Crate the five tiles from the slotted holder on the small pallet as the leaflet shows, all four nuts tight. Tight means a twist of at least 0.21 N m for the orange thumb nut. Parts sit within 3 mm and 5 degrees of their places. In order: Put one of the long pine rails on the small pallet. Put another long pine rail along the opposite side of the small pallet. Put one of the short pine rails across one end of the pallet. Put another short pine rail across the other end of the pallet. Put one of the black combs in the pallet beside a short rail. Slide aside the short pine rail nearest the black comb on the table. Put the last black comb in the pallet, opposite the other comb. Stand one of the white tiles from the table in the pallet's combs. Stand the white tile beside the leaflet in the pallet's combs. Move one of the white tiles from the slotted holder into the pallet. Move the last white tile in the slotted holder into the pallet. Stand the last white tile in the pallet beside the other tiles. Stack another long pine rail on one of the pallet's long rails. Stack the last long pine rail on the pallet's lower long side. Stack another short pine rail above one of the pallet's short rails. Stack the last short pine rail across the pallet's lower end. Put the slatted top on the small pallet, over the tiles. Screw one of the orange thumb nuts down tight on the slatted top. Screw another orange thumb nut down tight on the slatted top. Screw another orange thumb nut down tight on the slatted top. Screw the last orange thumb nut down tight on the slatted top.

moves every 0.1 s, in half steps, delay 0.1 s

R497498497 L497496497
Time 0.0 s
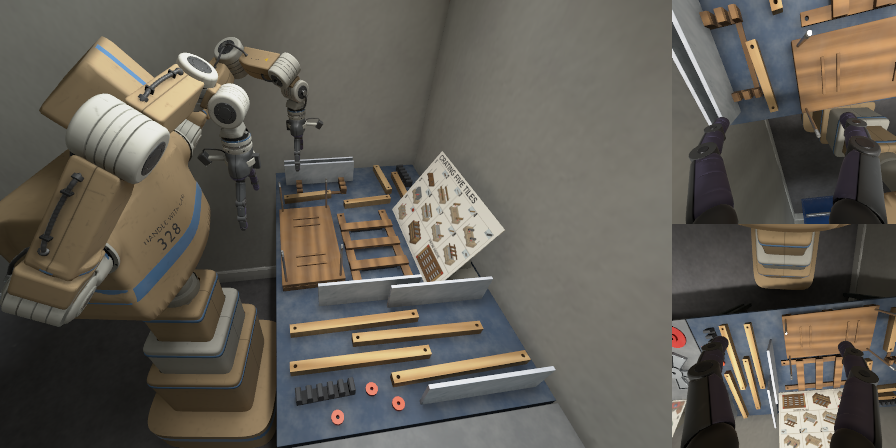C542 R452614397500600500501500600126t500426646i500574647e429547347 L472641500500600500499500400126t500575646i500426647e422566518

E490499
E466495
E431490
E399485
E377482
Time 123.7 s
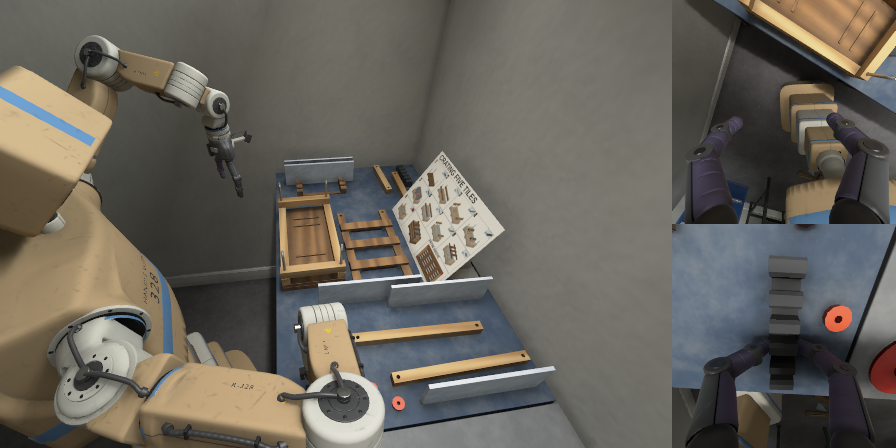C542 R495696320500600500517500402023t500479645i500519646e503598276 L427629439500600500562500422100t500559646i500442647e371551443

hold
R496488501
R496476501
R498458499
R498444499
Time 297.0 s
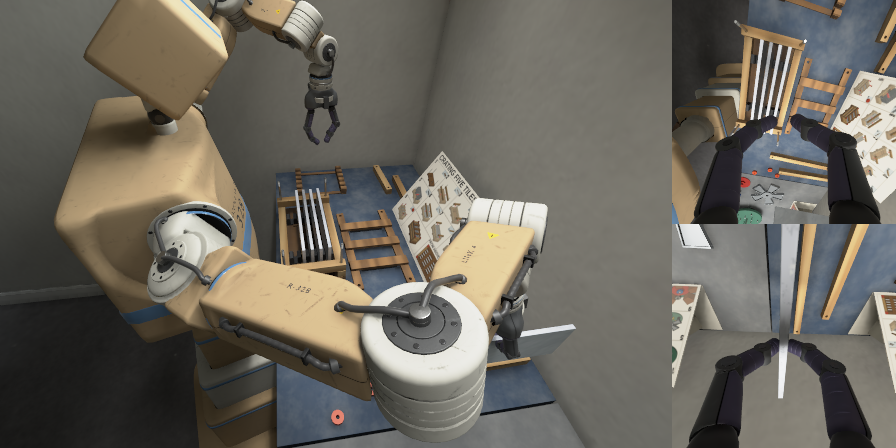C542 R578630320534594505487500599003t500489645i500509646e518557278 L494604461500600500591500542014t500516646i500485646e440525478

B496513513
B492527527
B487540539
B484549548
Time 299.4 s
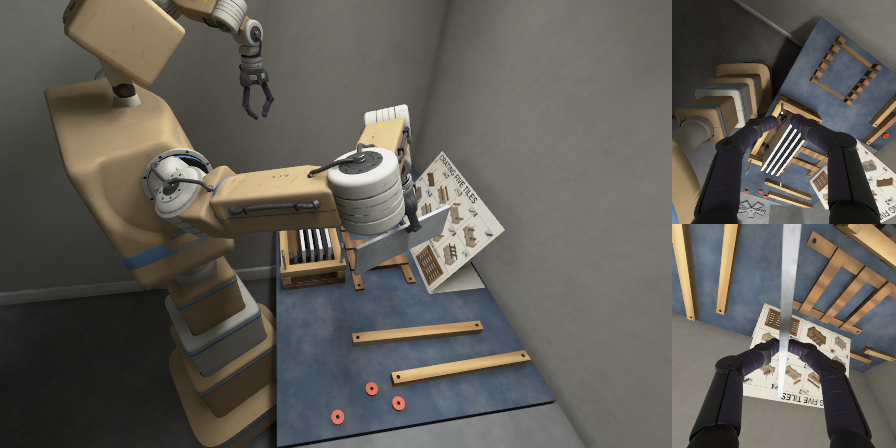C542 R544629397529594520443500582003t500489645i500509646e511556333 L441604503500600500577500564014t500516646i500485646e384525506

R417492546500466500500e501490520
R419492547502466501500e501486524
R416492550501464503500e502486530
R416492547499464502500e503490535
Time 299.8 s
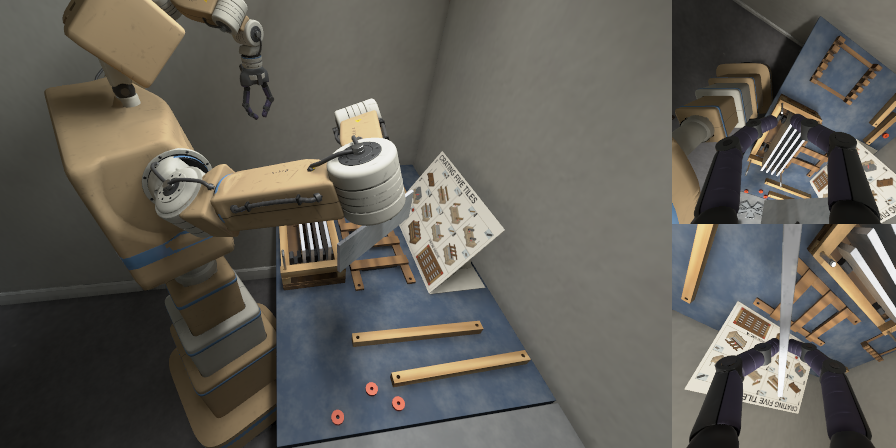C542 R528630408523594526425500566003t500489645i500509646e511554337 L441604503500600500577500564014t500516646i500485646e384525506

R419492547500466500500e502490540
R419492547502466501500e501488542
R419492547502466501500e501490546
R419492547500466500500e499488552
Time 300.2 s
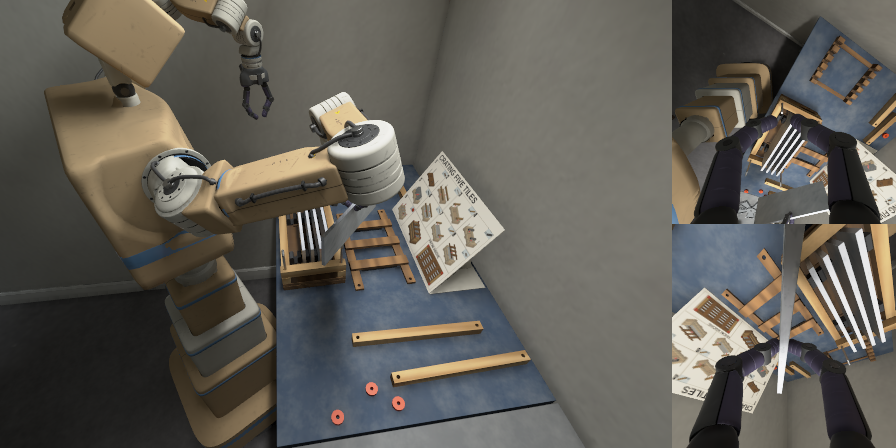C542 R512629417516594531411500546003t500489645i500509646e512552345 L441604503500600500577500564014t500516646i500485646e385525506

R419494547500466500500e497488555
R417492548499466502500e495488559
R420492545499466502500e493490558
R417492546502464501500e489492560
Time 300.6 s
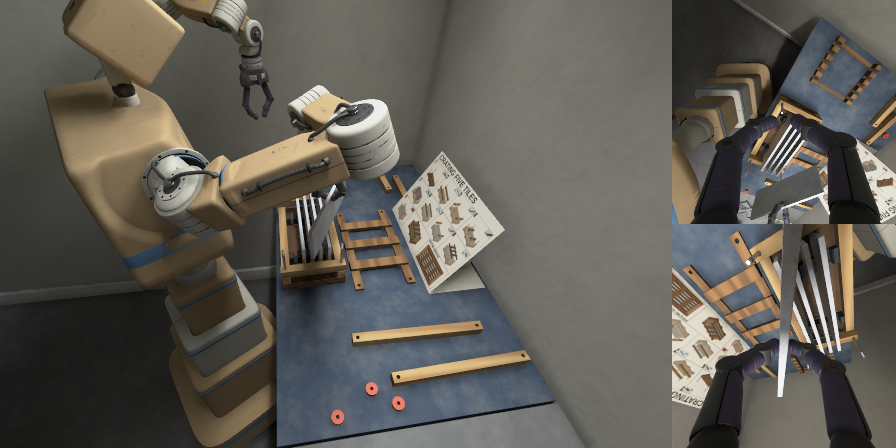C542 R495629427508594533403500523003t500489645i500509646e511549358 L441604503500600500577500564014t500516646i500485646e385525506

R420492545502466501500e486492560
R419492547502466501500e481492564
R420492545500466500500e481496564
R420492545500468500500e478496565
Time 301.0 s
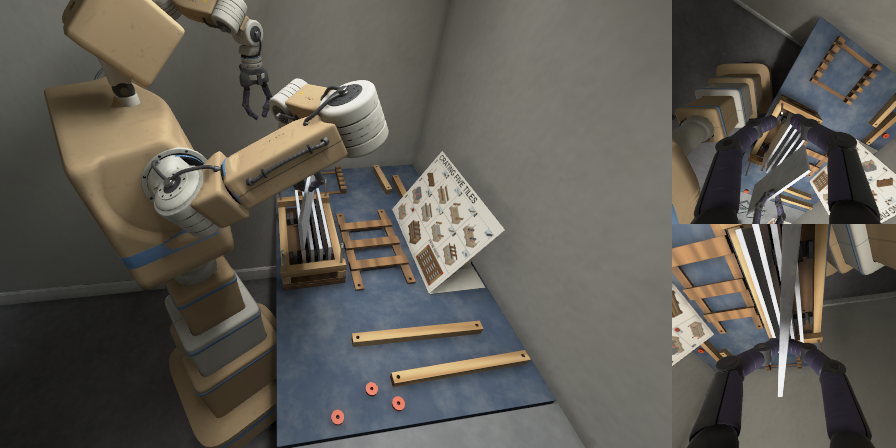C542 R479629437500594534400500499003t500489645i500509646e507548371 L441604503500600500577500564014t500516646i500485646e385525506

R435492536502474501500e481500550
R453492524502480501500e482496534
R473492511
hold
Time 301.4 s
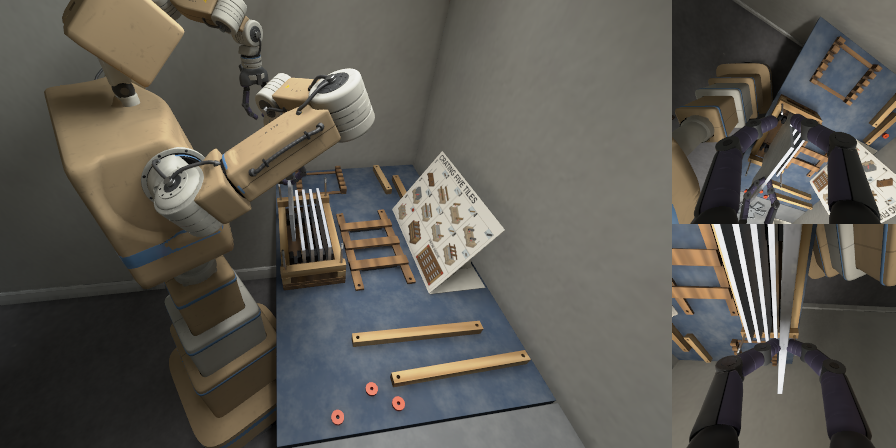C542 R468629443494594534401500484003t500489645i500509646e504547379 L441604503500600500577500564014t500516646i500485646e384525506

hold
hold
hold
hold
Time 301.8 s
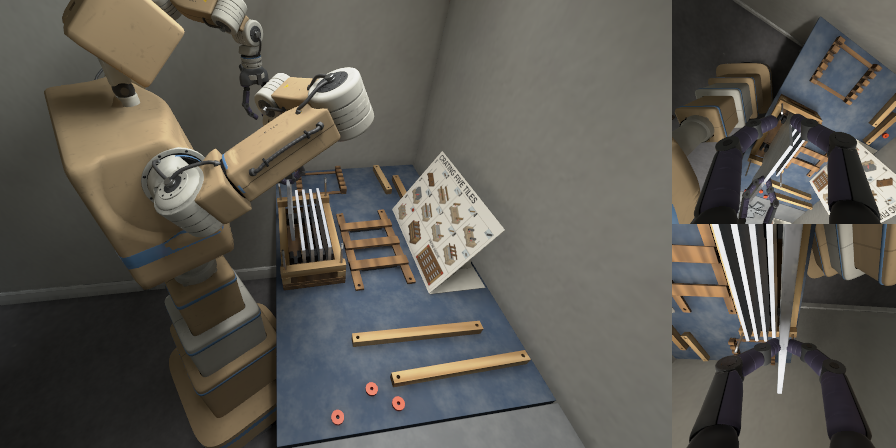C542 R468629443494594534401500484003t500489645i500509646e504547379 L441604503500600500577500564014t500516646i500485646e384525506

hold
hold
R499494497
hold
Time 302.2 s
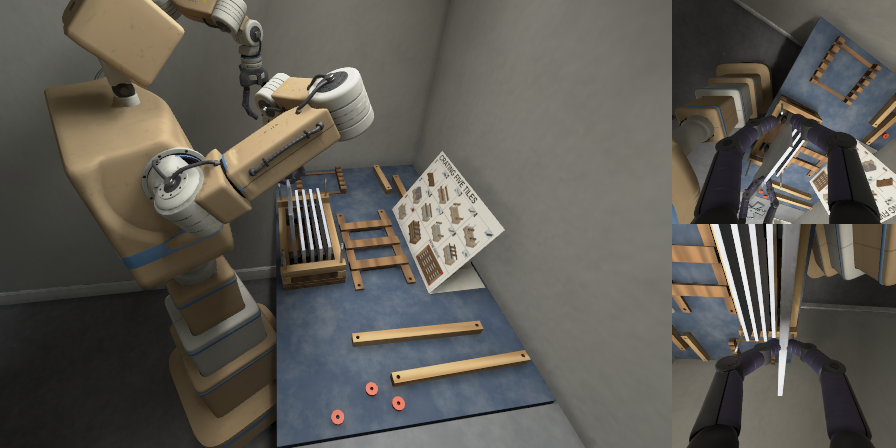C542 R468629443494594534401500484003t500489645i500509646e504547379 L441604503500600500577500564014t500516646i500485646e384525506

R499494497
hold
hold
R499506497
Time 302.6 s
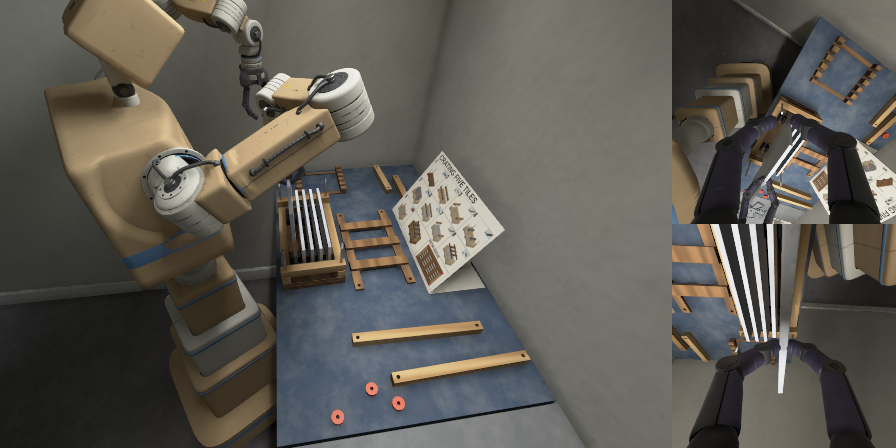C542 R469629443494594534401500484003t500489645i500509646e504547379 L441604503500600500577500564014t500516646i500485646e384525506

R499522497
R499542497
R498554496497498501500
R498562496
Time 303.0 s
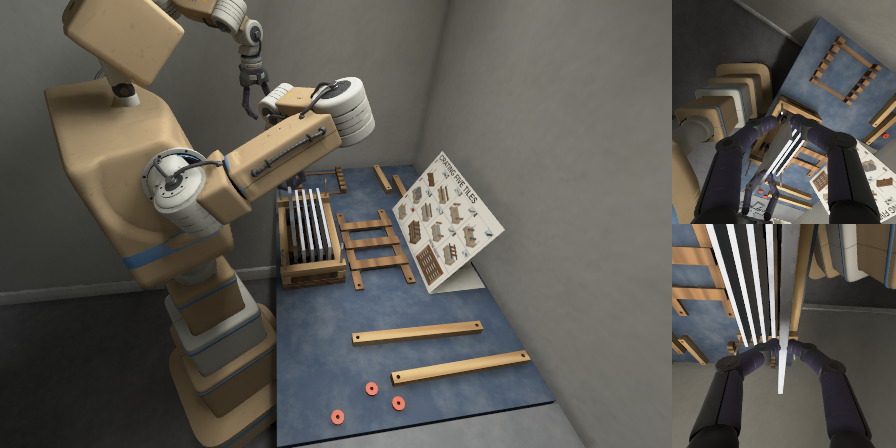C542 R469638443494594533401499484003t500489645i500509646e505553382 L441604503500600500577500564014t500516646i500485646e384525506

R497560498
R498562496500500500500
R498560496499500502500
R498546496e504538508
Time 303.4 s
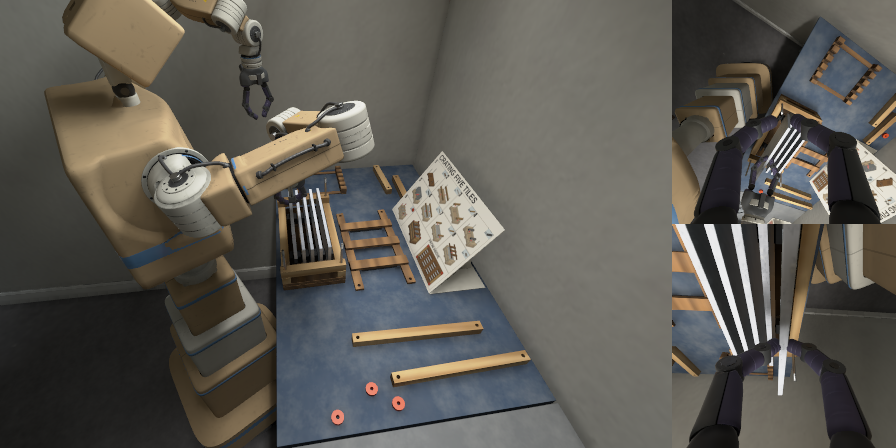C542 R469653443493594532401498483003t500489645i500509646e507564385 L441604503500600500577500564014t500516646i500485646e384525506

R498532496e500524507
R498512499e501512503
R498502496e499504502
Re498494499
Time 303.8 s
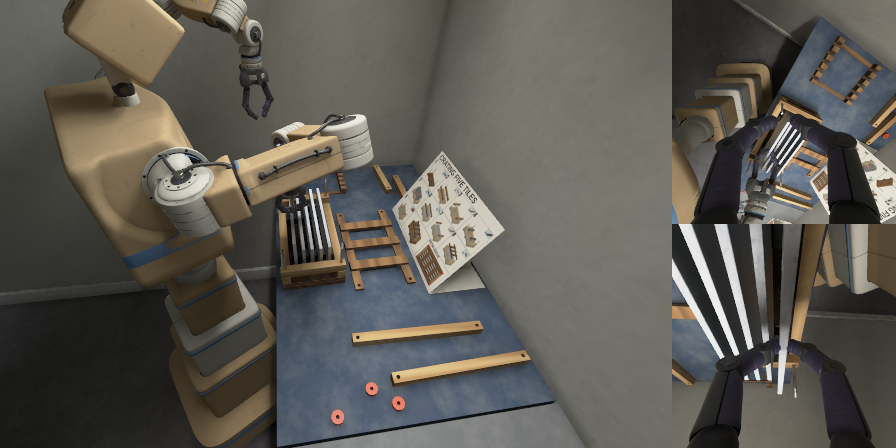C542 R469658443493595532401498483003t500489645i500509646e507568386 L441604503500600500577500564014t500516646i500485646e384525506

hold
hold
hold
hold
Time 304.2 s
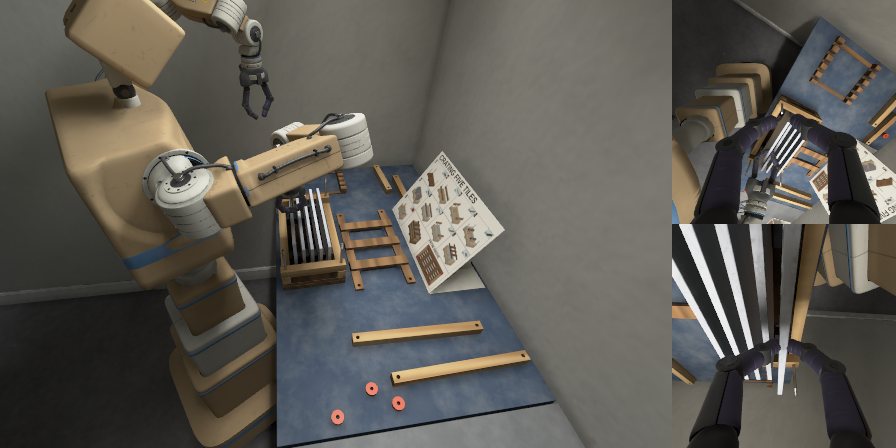C542 R469658443493595532401498483003t500489645i500509646e507567386 L441604503500600500577500564014t500516646i500485646e384526505

hold
R498496499
R497500498498498499500
R497502498
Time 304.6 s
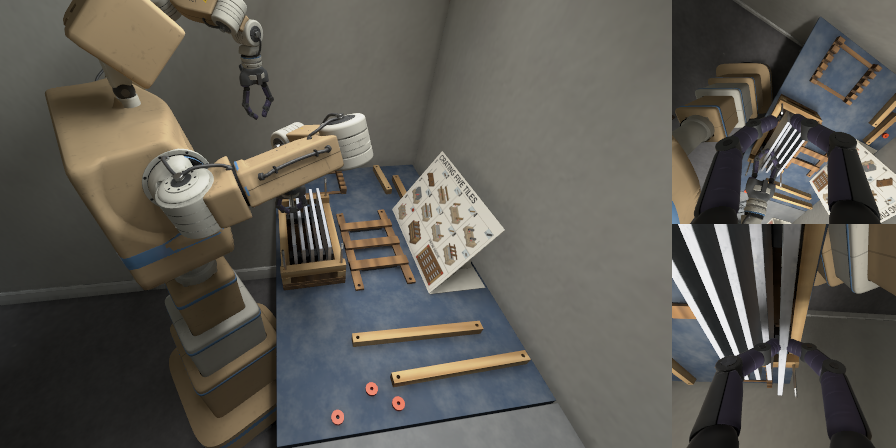C542 R468659443493595531401498483003t500489645i500509646e507567386 L441604503500600500577500564014t500516646i500485646e384526505

R497502498
R498502499
R499502497
R499502497
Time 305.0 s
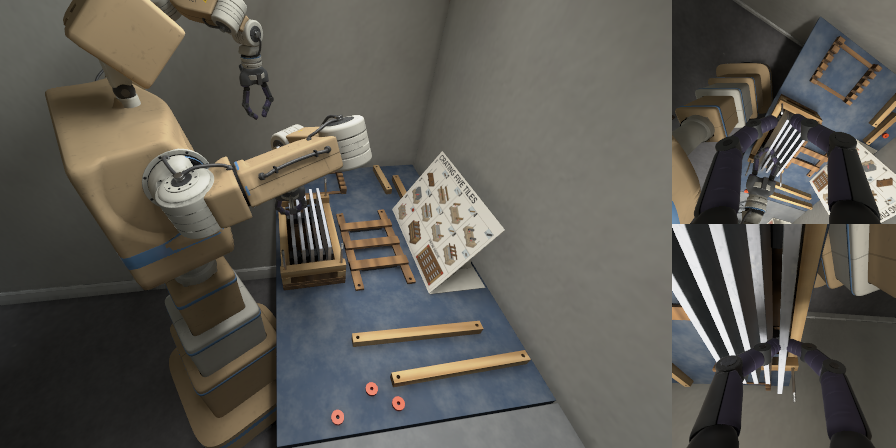C542 R468660443493595531402498482003t500489645i500509646e506569387 L441604503500600500577500564014t500516646i500485646e384526505

R499500497
R499498497
hold
hold
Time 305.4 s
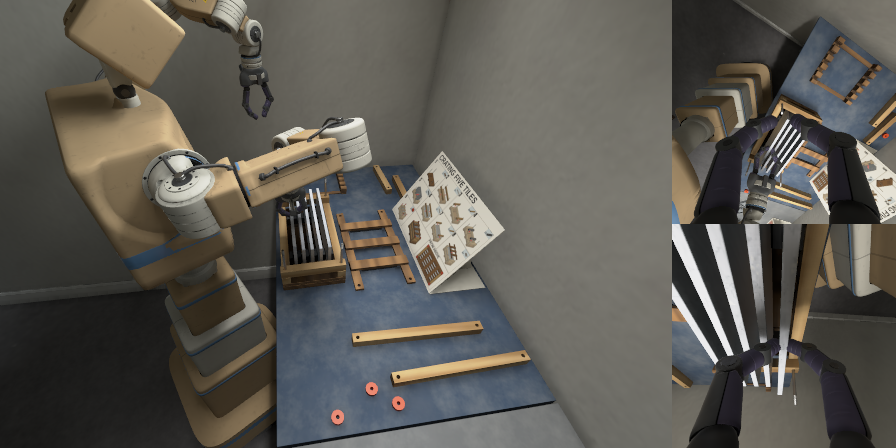C542 R468662443493595531402498483003t500489645i500509646e507570387 L441604503500600500577500564014t500516646i500485646e384526505

hold
R495500497499500497500
R493508496501500496500
R492510497502500494500
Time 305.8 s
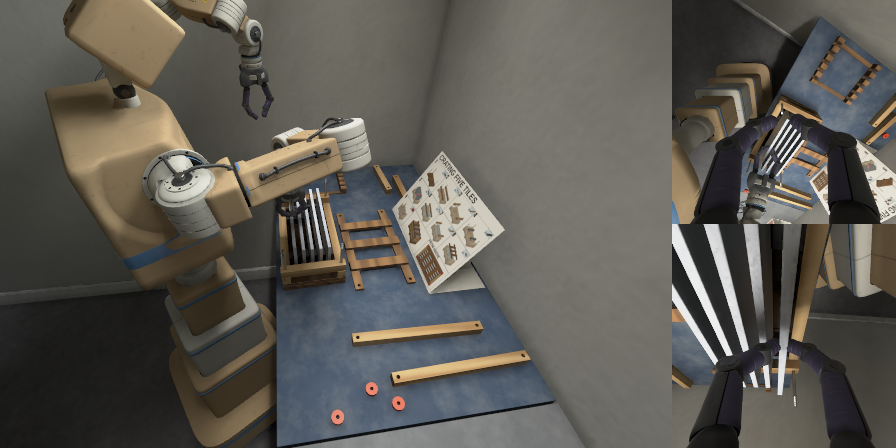C542 R468663443494595531402500483003t500489645i500509646e506571388 L441604503500600500577500564014t500516646i500485646e384526505

R492508497502502494500
R495508497
R498506496
R499500497
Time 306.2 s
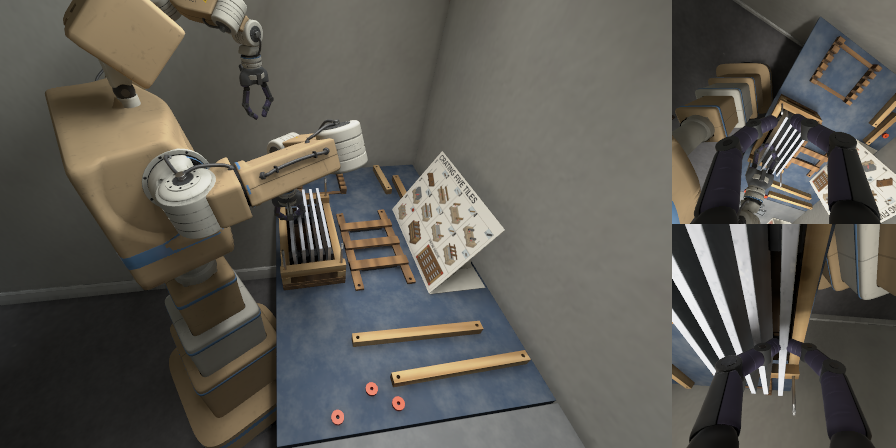C542 R467666443497595531401502483003t500489645i500509646e505573390 L441604503500600500577500564014t500516646i500485646e384526505

hold
hold
R499492497
hold
hold
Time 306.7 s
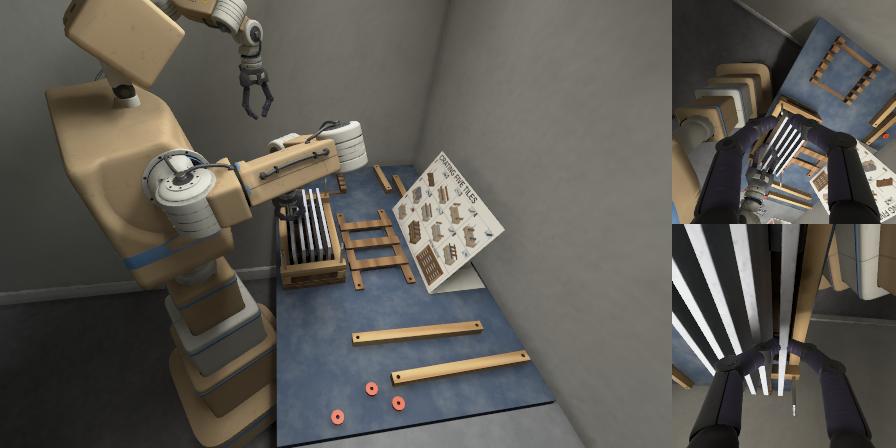C542 R467666443497595531401502483003t500489645i500509646e505573390 L441604503500600500577500564014t500516646i500485646e384526505

hold
R498498499t500517491i500474485
Rt500504498i500493497
Rt500498500i500501500
Rt500497500i500504500
Rt500497500
hold
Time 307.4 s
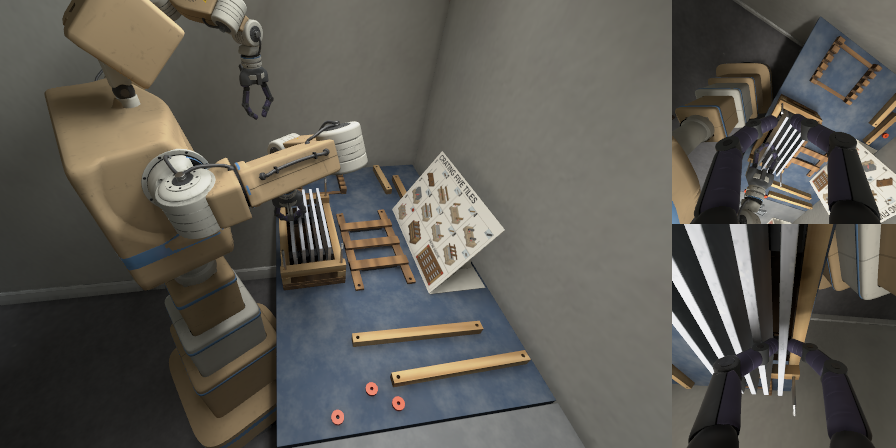C542 R467666443497595531401502483009t500486646i500512646e505573390 L441604503500600500577500564014t500516646i500485646e384526505

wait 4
Rt500498500
hold
R499498497
hold
hold
E496500
E477500
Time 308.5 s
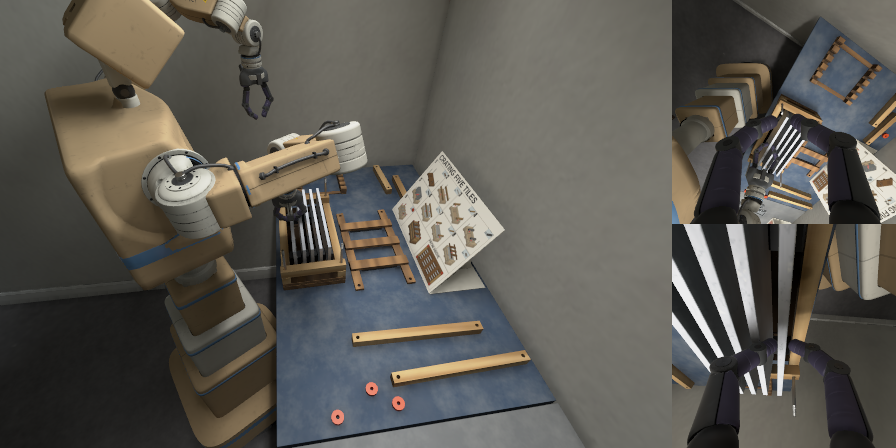C542 R467666443497595531401502483012t500485645i500513646e505573390 L441604503500600500577500564014t500516646i500485646e384526505

E448500
E423500
E414500
Rt500498501 E430500
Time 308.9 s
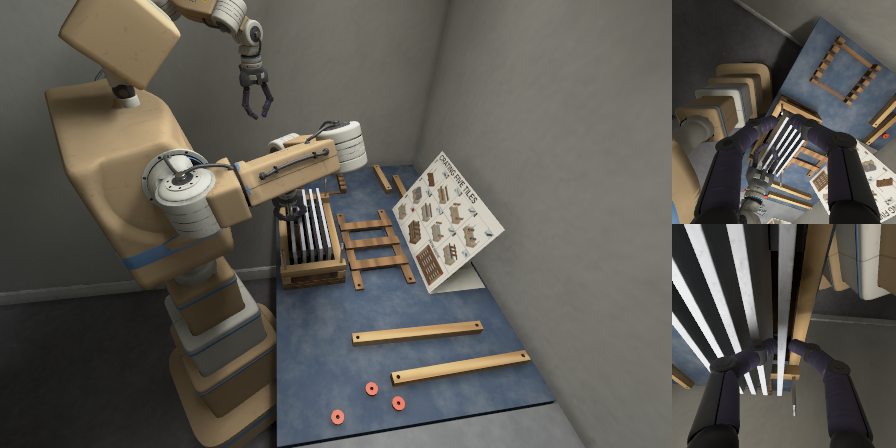C542 R467666443497595531401502483012t500485645i500513646e505573390 L441604503500600500577500564014t500516646i500485646e384526505

hold
hold
hold
hold
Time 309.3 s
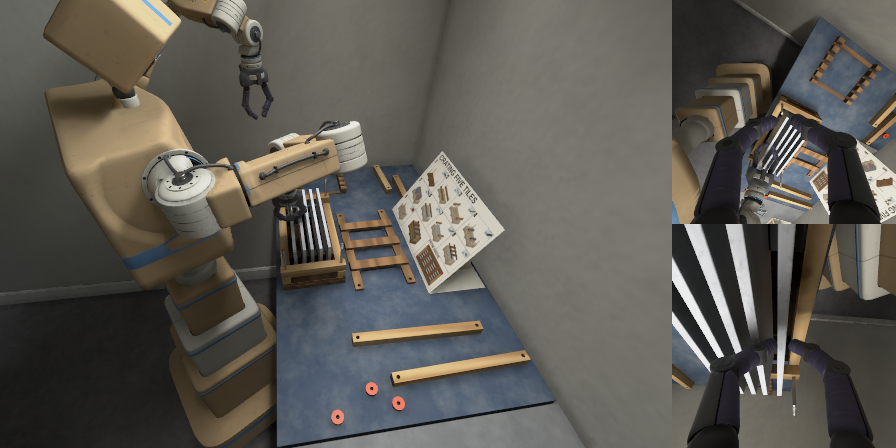C542 R467666443497595531401502483012t500484645i500513646e505573390 L441604503500600500577500564014t500516646i500485646e384526505

hold
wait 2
R498490498
R498478498
R498458498t500499500
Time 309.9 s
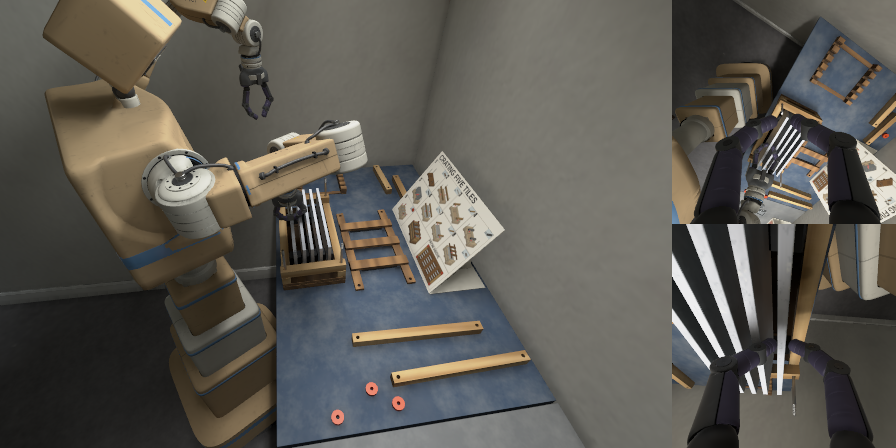C542 R467664443497595531401502483013t500483646i500513646e505571390 L441604503500600500577500564014t500516646i500485646e385526505

R501444496500498500500t500494500i500507500
R513436486498494500500t500491500i500513500
R530442471496486499500
R557462448494474499500
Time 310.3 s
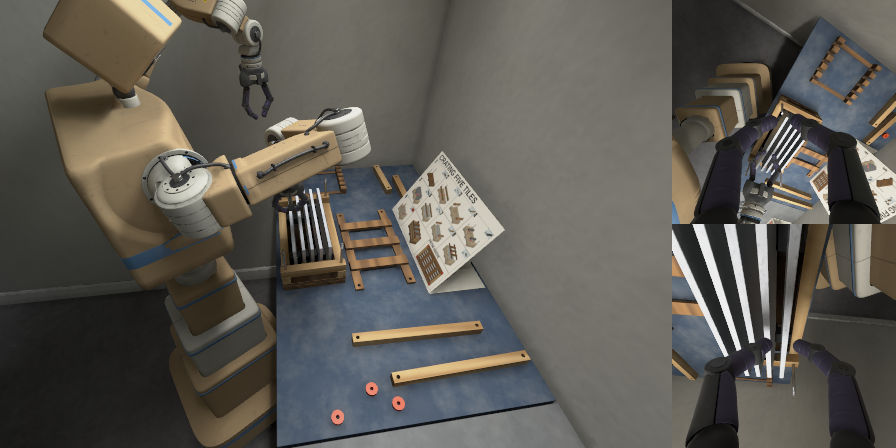C542 R470653440496595530402503479031t500475646i500523646e507563384 L440604503500600500577500564014t500516646i500485646e384526505

R581484428493464497500e537484399
R593496416493458497500t500499500e533492390
R596496414491456496500
R591496415491456496500
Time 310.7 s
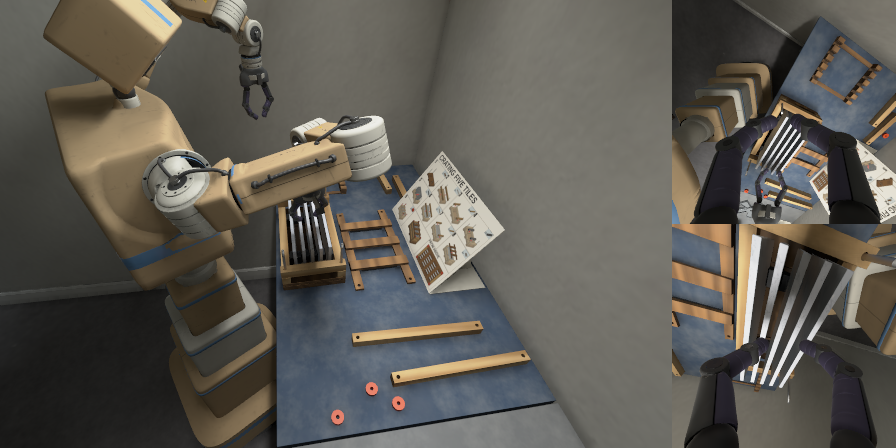C542 R488651425491597524412503453035t500474646i500526646e513561363 L441604503500600500577500564014t500516646i500485646e384526505

R589498417491456494500
R591496417491456494500
R593496418491456494500e498490447
R593496416493456493500e494488456
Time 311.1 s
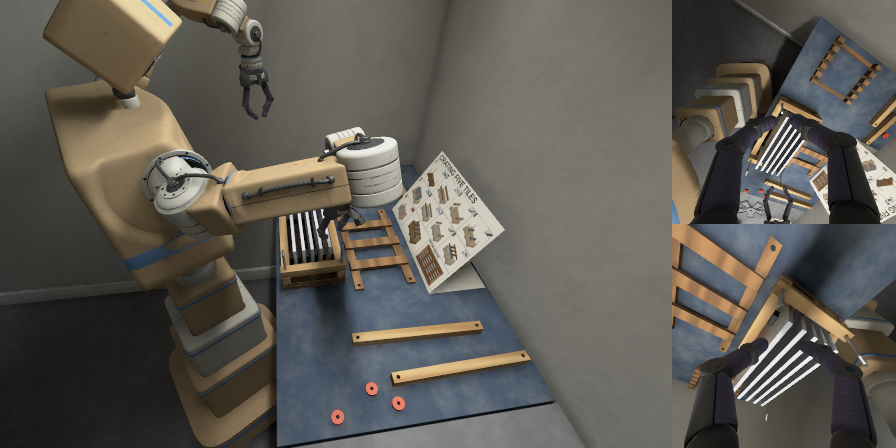C542 R507651407487598515431502428036t500473646i500526646e514560347 L441604503500600500577500564014t500516646i500485646e384526505

R591498417493458493500e497500463
R591498417494458491500e498506469
R591496419494456491500e498504477
R591496419494456489500e499508482
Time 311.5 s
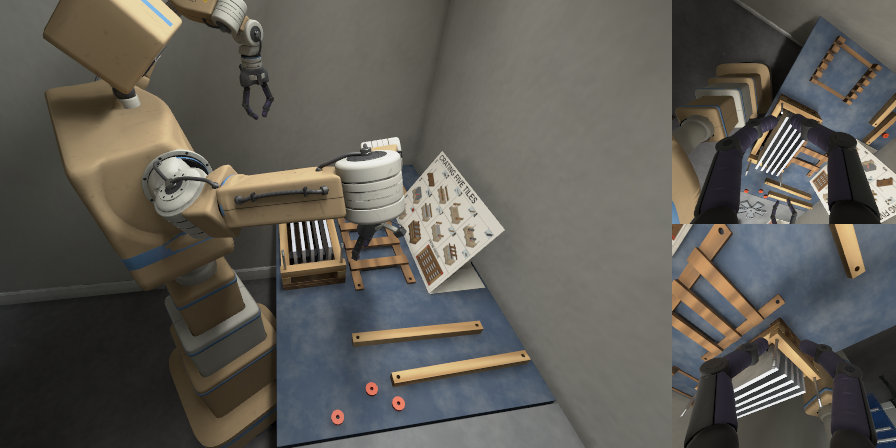C542 R527651390489599508455502411036t500473646i500526646e513560339 L441604503500600500577500564014t500516646i500485646e384526505

R591496417496456489500e500510488
R589498415496456489500
R589498417494456487500
R591498419494458487500
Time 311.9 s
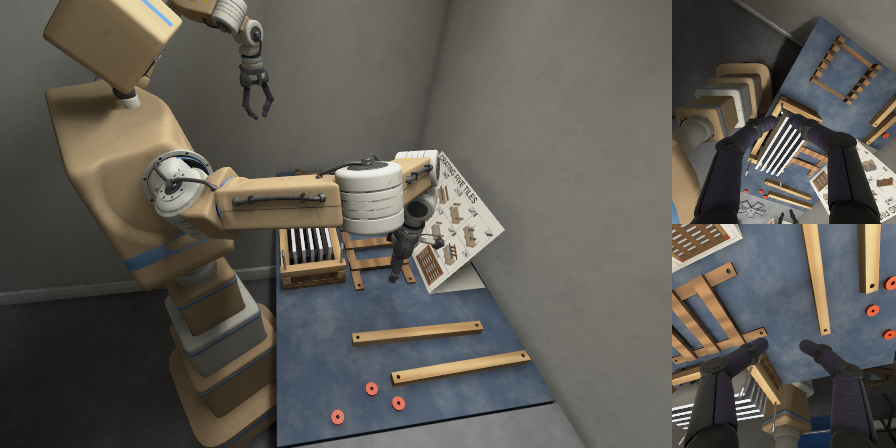C542 R546651373493600503485502401036t500473646i500526646e513561336 L441604503500600500577500564014t500516646i500485646e384526505

R583502428496460489500e507516518
R568518440496466491500e510532520
R549542454496474491500e512546523
R527566475497486493500e510558522
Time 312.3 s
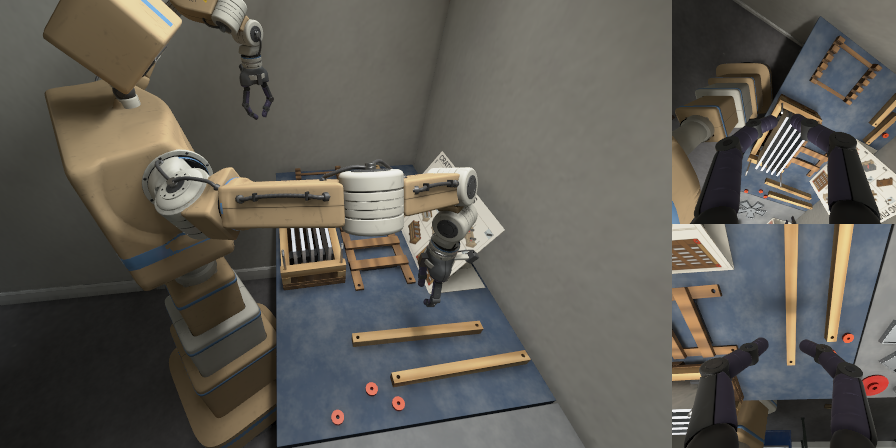C542 R561656360498600500508501400036t500473646i500526646e515567338 L441604503500600500577500564014t500516646i500485646e384526505

R512586490499492496500e510568520
R502596498e508572524
R498594502
R496578501
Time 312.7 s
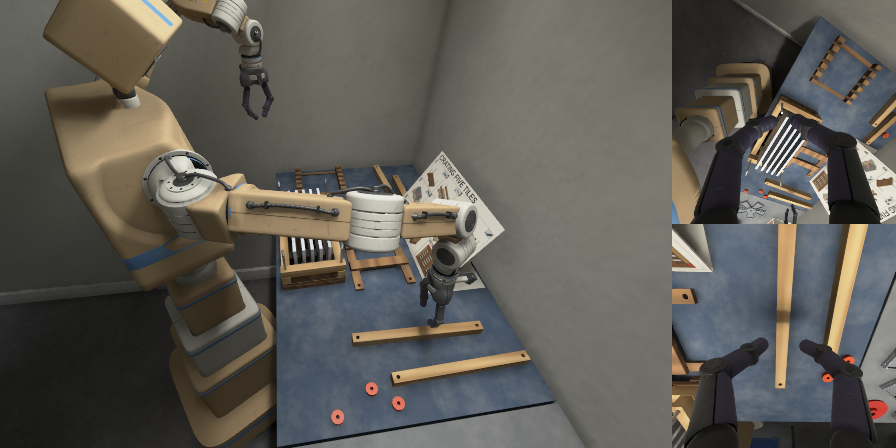C542 R563674358499600500511500401036t500473646i500526646e516580342 L441604503500600500577500564014t500516646i500485646e384526505

R496556501
R495528503
hold
R496498501
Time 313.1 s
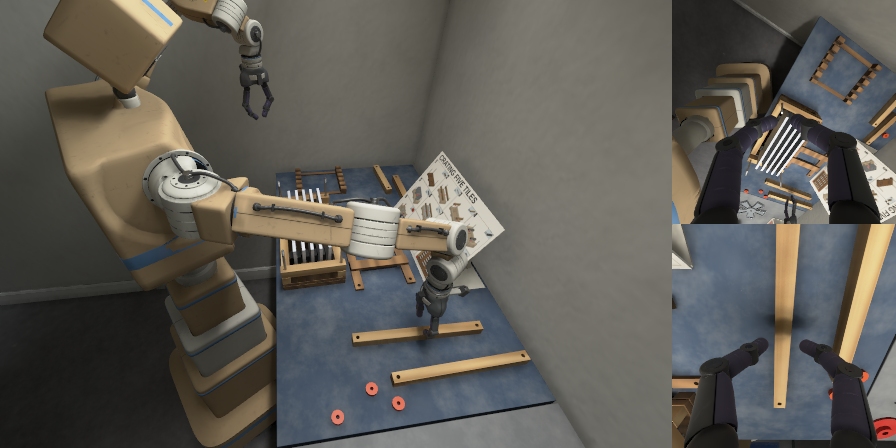C542 R563683358500600500512500401036t500473646i500526646e516585344 L441604503500600500577500564014t500516646i500485646e384526505

hold
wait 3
R494494501
R491494502
hold
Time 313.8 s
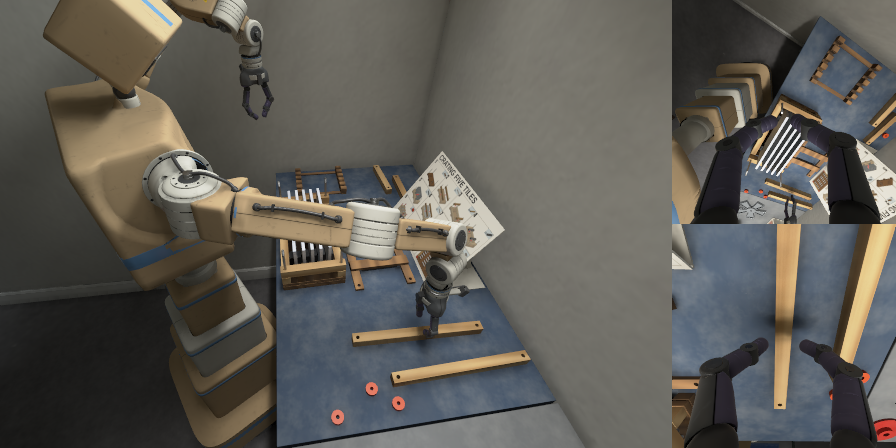C542 R563682358500600500511500401036t500473646i500526646e516585344 L441604503500600500577500564014t500516646i500485646e384526505

hold
hold
R494518501
R492540500500502500500
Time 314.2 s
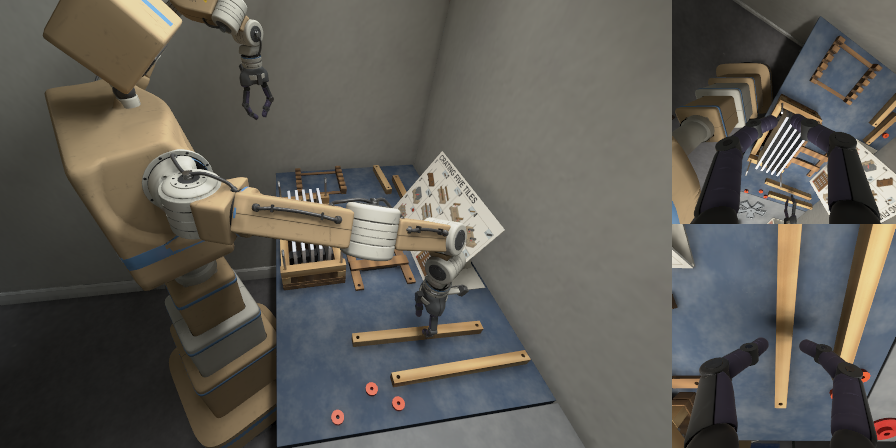C542 R563683358500600500511500401036t500473646i500526646e516586344 L441604503500600500577500564014t500516646i500485646e384526505

R494548499
R496542499
R496532499
R494520501
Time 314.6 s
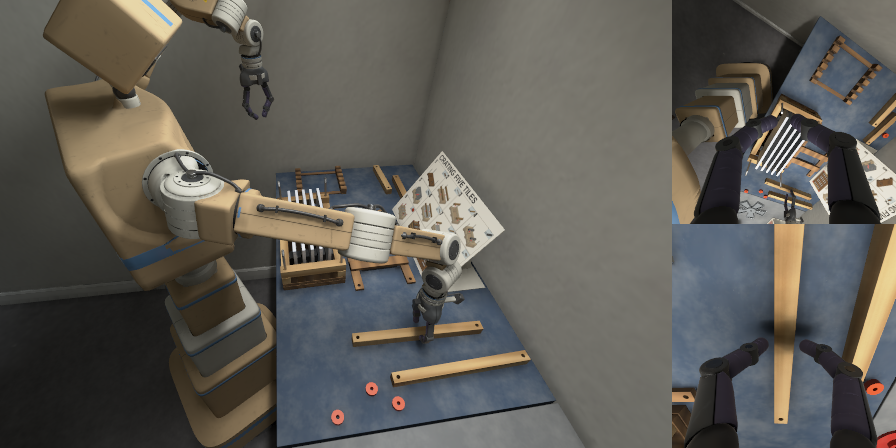C542 R562693358499600500511500401036t500473646i500526646e515593349 L441604503500600500577500564014t500516646i500485646e384526505

R496510501
R496500499
hold
hold
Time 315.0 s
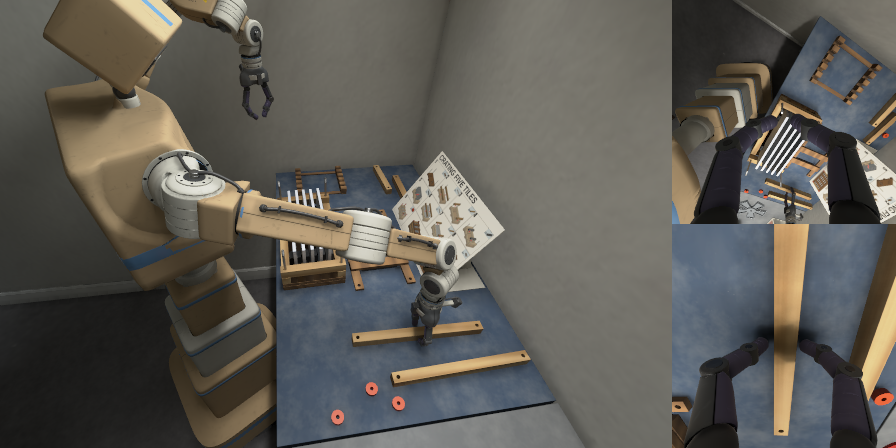C542 R562695358500600500511500401036t500473646i500526646e515595350 L441604503500600500577500564014t500516646i500485646e384526505

hold
Rt500506500i500495500
Rt500503500i500497500
Rt500511497i500484495
Rt500505500i500496500
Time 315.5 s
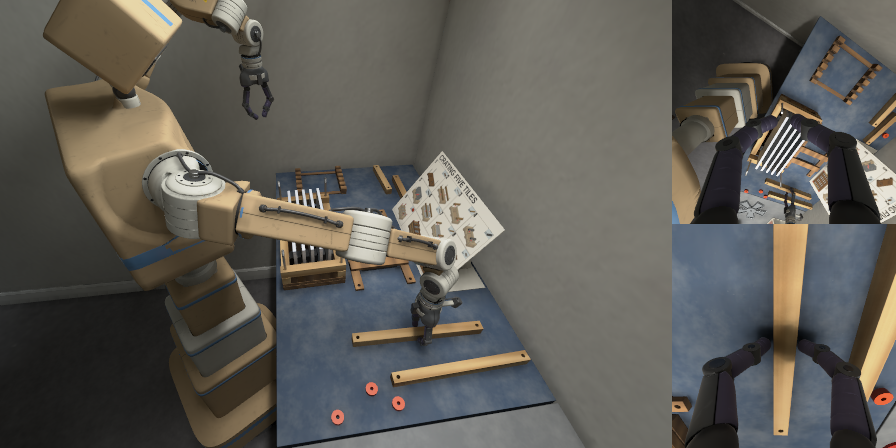C542 R562695358500600500511500401028t500477646i500523646e515595350 L441604503500600500577500564014t500516646i500485646e384526505

Ri500502501
Rt500507498i500489497
Rt500517492i500473488
Rt500524487i500462479
hold
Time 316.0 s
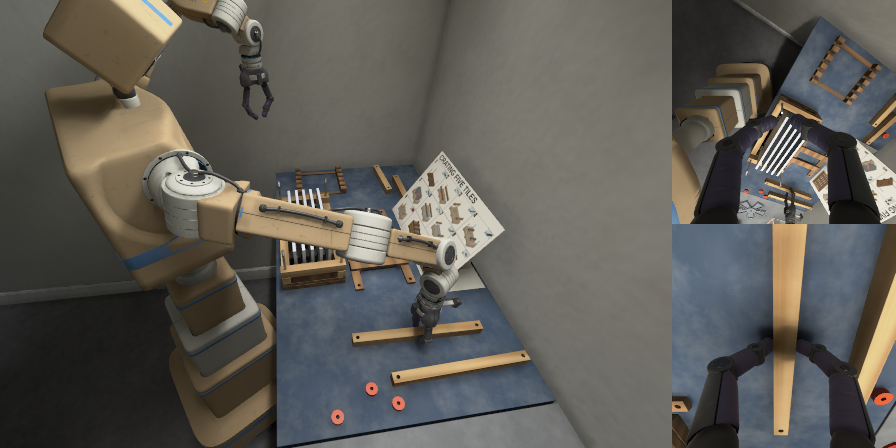C542 R562695358500600500511500401020t500482645i500519646e515595350 L441604503500600500577500564014t500516646i500485646e384526505

Rt500525488i500463479
hold
hold
R496486501
R496474501
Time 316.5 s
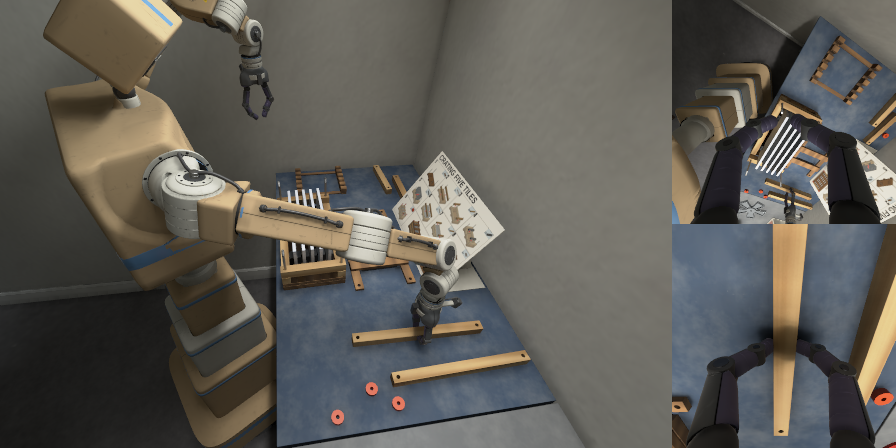C542 R562695358500600500511500401019t500483645i500518645e515594349 L441604503500600500577500564014t500516646i500485646e384526505

R494454499
R494436499
R494420499
R496410501
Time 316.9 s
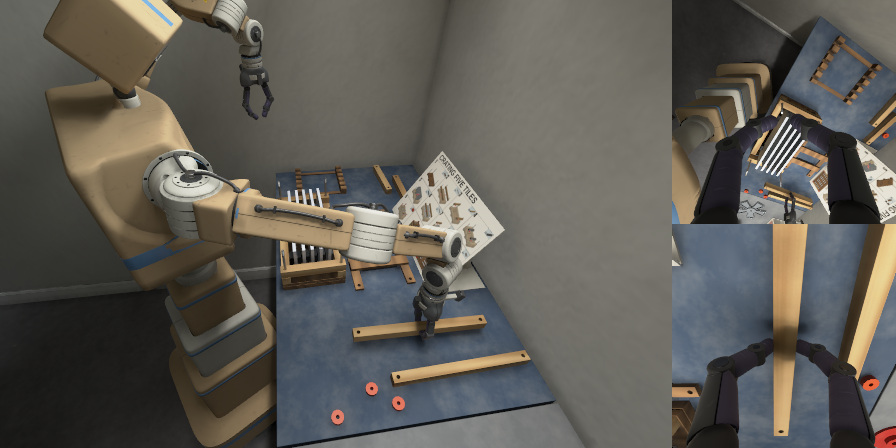C542 R562683358500600500511500401019t500483645i500518645e516585343 L441604503500600500577500564014t500516646i500485646e384526505

R496406501
R496406499
R494408499
R494408501
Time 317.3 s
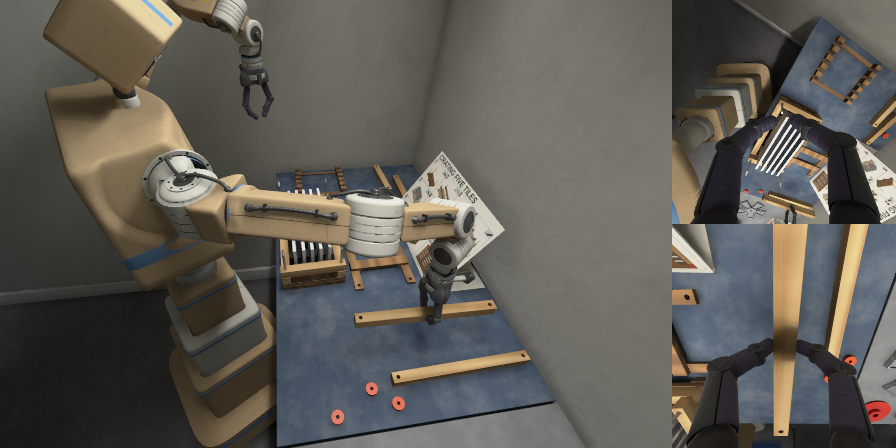C542 R562665358500600500511500401019t500483645i500518645e515574338 L441604503500600500577500564014t500516646i500485646e384526505

R493408505500498502500
R487414514500494502500
R470440539500480502500
R453464564498468500500
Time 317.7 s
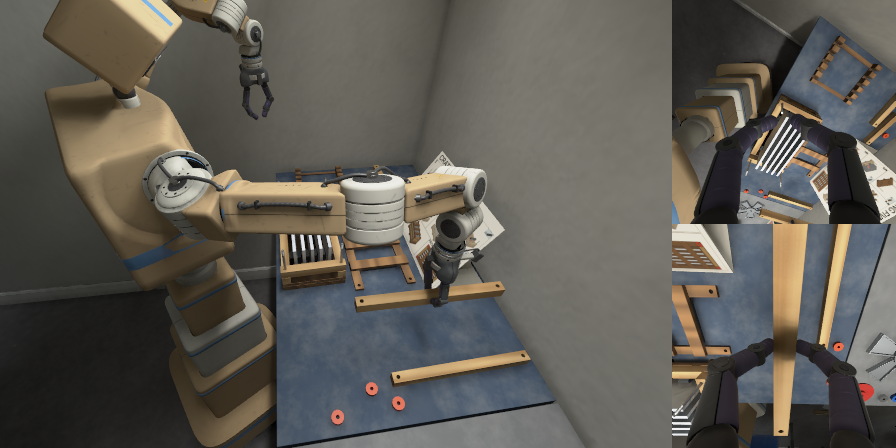C542 R560649362500600500517500401019t500483645i500518645e514566337 L441604503500600500577500564014t500516646i500485646e384526505

R439482588498456500500e500480522
R428492602500448500500e501476537
R425496606500444502500e501478547
R425496604502446502500e503484560
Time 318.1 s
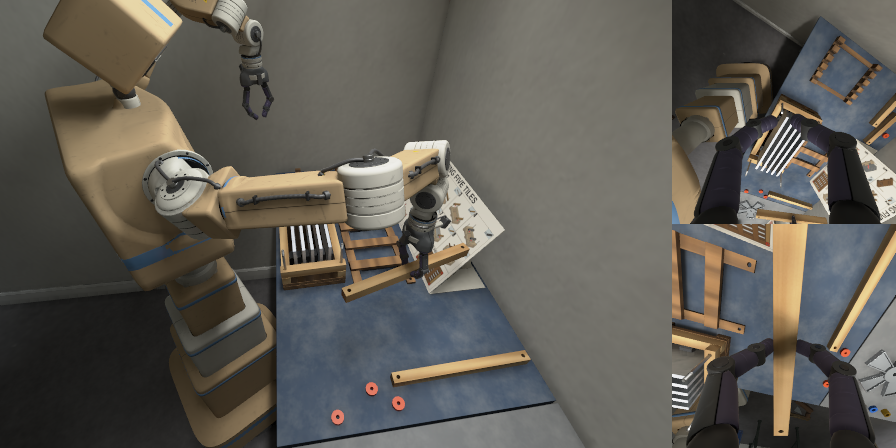C542 R547648381501600499549499413019t500483645i500518645e514561342 L441604503500600500577500564014t500516646i500485646e384526505

R425498606502446502500
R425498608502446502500
R427496606502446500500
R427496604502446500500
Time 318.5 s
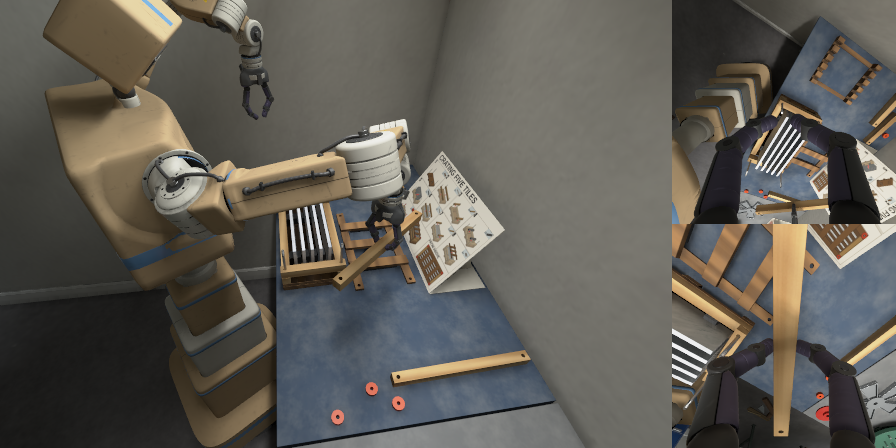C542 R533648403500600499579499438019t500483645i500518645e514559356 L441604503500600500577500564014t500516646i500485646e384525505

R427496604500446500500
R427496604500446502500
R425496606502446502500
R427496604502446500500
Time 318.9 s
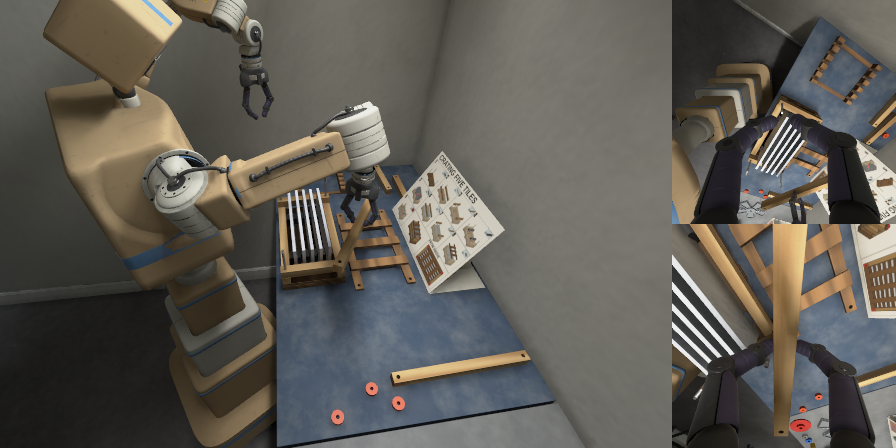C542 R518648425500600499596500472019t500483645i500518645e509558375 L441604503500600500577500564014t500516646i500485646e384525505

R425496606502444500500
R430496601500448500500
R442496583502458500500
R458496559502468500500
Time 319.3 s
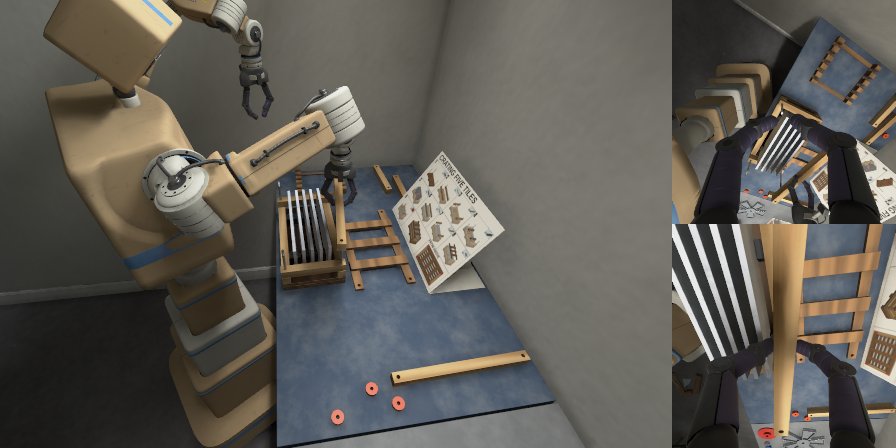C542 R504648446500600499600500508019t500483645i500518645e498558395 L441604503500600500577500564014t500516646i500485646e384525505

R478498528502482500500
R493498507
hold
R499496496
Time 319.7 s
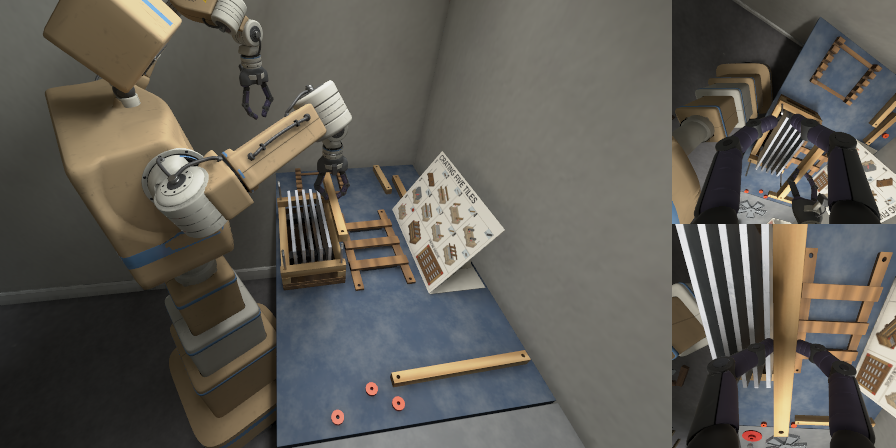C542 R502648450500600499599500516019t500483645i500518645e495558399 L441604503500600500577500564014t500516646i500485646e384525505

hold
hold
hold
hold
